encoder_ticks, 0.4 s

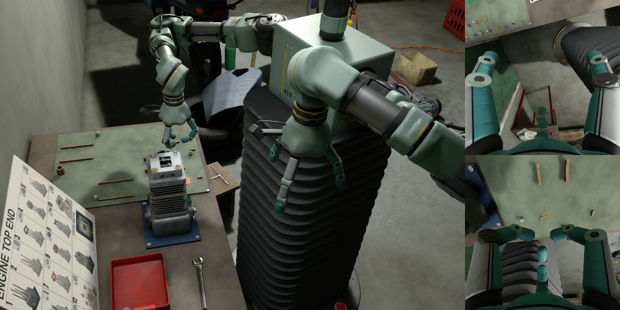R joints 73 58 -83 134 -138 110 5, 353 -248 113, 0 0 -100, -82 -57 0, 28, tips 0 -22 133, 19 11 133, -19 10 133. L joints 126 63 -91 123 -109 135 -76, 338 301 387, 0 0 -100, 0 -100 0, 142, tips 0 82 147, 71 -41 147, -71 -41 147. Torso joints 379. Base. Camera 790 778 971, -41 -66 -63, -86 51 3
2876,2705,1100,3567,483,3300,2102,28,0,-22,133,19,11,133,-19,10,133,3483,2760,1011,3443,810,3582,1187,142,0,82,147,71,-41,147,-71,-41,147,379,0,0,2048

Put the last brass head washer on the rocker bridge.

2767,2715,1047,3519,400,3181,2057,28,0,-22,133,19,11,133,-19,11,133,3483,2760,1011,3443,810,3582,1187,142,0,82,147,71,-41,147,-71,-41,147,379,0,0,2048
